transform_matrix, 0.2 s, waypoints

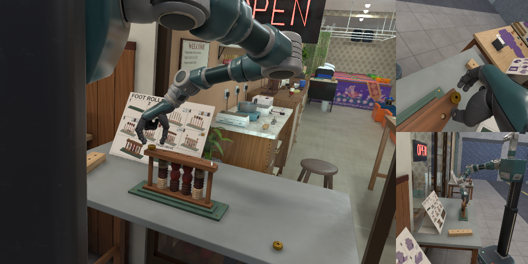R 475 -96 190, 0 -3 -100, 0 100 -3, 42, tips 15 18 124, 24 75 125, 7 75 125, -10 41 66, -21 39 59. Base. Camera -457 -191 504, 96 -5 -28, -3 -100 9
matrix: -1.000 -0.005 0.000 0.475 -0.005 1.000 -0.028 -0.096 0.000 -0.028 -1.000 0.190; gripper: 0.042; thumb: 0.015 0.018 0.124; index: 0.024 0.075 0.125; middle: 0.007 0.075 0.125; ring: -0.010 0.041 0.066; little: -0.021 0.039 0.059
base: 0.000 0.000 0.000

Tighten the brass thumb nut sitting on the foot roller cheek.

matrix: -0.925 -0.379 0.009 0.475 -0.379 0.925 -0.025 -0.096 0.001 -0.027 -1.000 0.191; gripper: 0.041; index: 0.024 0.074 0.125; little: -0.021 0.039 0.060
